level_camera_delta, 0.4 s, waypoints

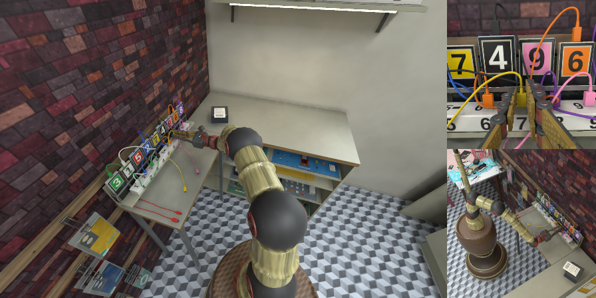R -268 653 747, -95 3 30, 30 -2 95, 15. Base. Camera 763, 0 72 70, 100 0 0

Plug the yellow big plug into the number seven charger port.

R501499499500500500515 B500500500
